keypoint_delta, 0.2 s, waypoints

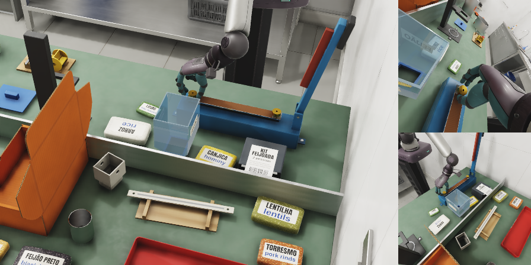R 18 1131 1291, -2 100 0, -92 -2 39, 30, tips 15 24 125, 24 69 126, 6 69 125, -10 40 66, -22 39 60. Base. Camera 2055, 3 71 70, 100 -4 0

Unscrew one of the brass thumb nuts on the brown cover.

R503501498491499493512500511t501502499i500500500m500499500r500500500l500500500 B500500500
